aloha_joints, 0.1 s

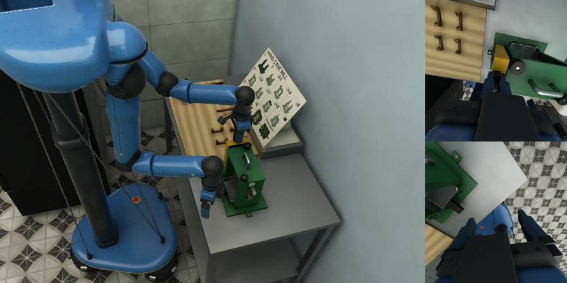R joints 40 -12 123 0 -111 0, 290 -390 143, 0 0 -100, -64 -77 0, 94. L joints -44 41 65 0 -106 37, 495 -192 231, -1 0 -100, -13 -99 0, 13. Torso joints 746. Base. Camera -37 -1017 1253, 31 61 -73, 92 -39 6
[-0.775, 0.720, 1.133, 0.003, -1.857, 0.649, 0.14, 0.694, -0.205, 2.141, 0.000, -1.935, 0.005, 1.00, 0.746, 0.000, 0.000, 0.000]

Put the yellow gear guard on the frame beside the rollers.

[-0.776, 0.715, 1.111, 0.002, -1.831, 0.646, 0.00, 0.695, -0.205, 2.141, 0.000, -1.935, 0.004, 1.00, 0.746, 0.000, 0.000, 0.000]
